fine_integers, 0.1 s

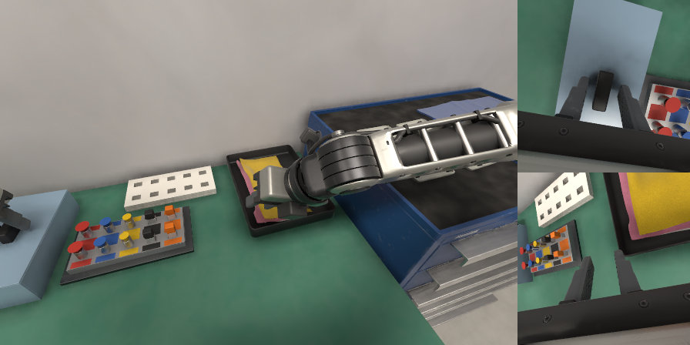R 411 -139 130, 56 32 -76, -5 -91 -42, 29. L 556 332 89, 34 -3 -94, -9 -100 0, 41. Base. Head -20 40. Camera 120 -29 465, 72 -26 -64, -34 -94 0
41094,-13860,13029,-26147,2430,-7863,2906,55554,33159,8882,30760,-1441,5386,4052,0,0,0,-3500,6976

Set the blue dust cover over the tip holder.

41088,-13851,13018,-26145,2431,-7865,2906,55507,33215,8670,30760,-1436,5378,4052,-7,-5,-4,-3501,6976
